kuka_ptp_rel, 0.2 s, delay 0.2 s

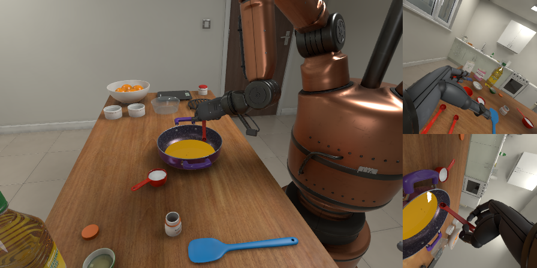R joints 13 45 -1 125 76 -78 -76, 345 -399 212, -53 -61 -60, 75 -66 0, 4, tips 15 25 91, 16 47 92, 5 37 56, -8 35 50. L joints 22 68 4 86 93 57 -81, 575 72 210, -5 -98 -18, -100 5 0, 81, tips 13 10 103, 18 -89 104, 3 -89 105, -11 -90 102. Torso joints 211. Camera 853 -67 501, -73 -48 -49, -56 83 2

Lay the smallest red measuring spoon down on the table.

R: PTP_REL {A1 -0.06, A2 -0.03, A3 2.09, A4 1.69, A5 -1.71, A6 2.77, A7 7.43}
R: GRIP(0.3)
L: PTP_REL {A1 0.01, A2 -0.04, A3 0.01, A4 0.08, A5 0.03, A6 -0.01, A7 -0.07}
